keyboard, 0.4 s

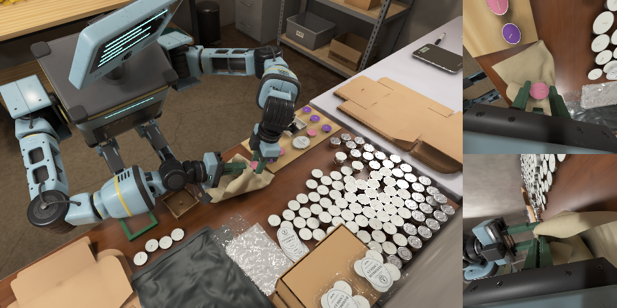R 19 683 536, 92 25 31, -24 97 -8, 3. L 68 691 553, -21 98 -6, 19 -2 -98, 36. Base. Camera 789, -1 76 65, 100 2 0

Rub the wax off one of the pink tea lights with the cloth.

L> d8 r1 w2 q3 x5
